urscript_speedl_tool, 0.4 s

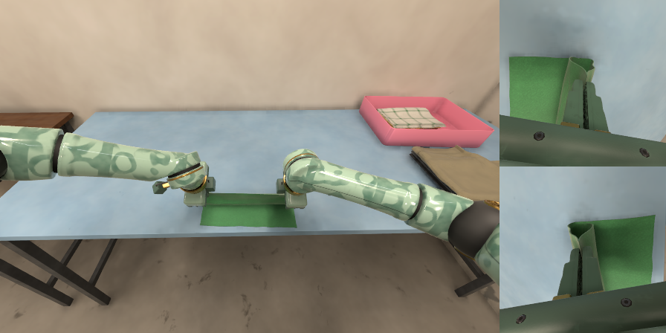R 117 482 407, 2 89 45, 1 45 -89, 2. L -136 481 414, 1 89 46, 0 -46 89, 2. Base. Head 0 42. Camera 552, 0 67 74, 100 0 0

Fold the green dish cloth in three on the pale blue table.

speedl(in_tool([0.001, 0.052, 0.010, 0.03, 0.00, 0.00]), a=5) # right
rq_move(251) # right
speedl(in_tool([-0.001, -0.050, 0.010, -0.03, 0.00, 0.00]), a=5) # left
rq_move(252) # left
set_base([0.000, 0.000, 0.000])
set_head([0.00, 0.00])
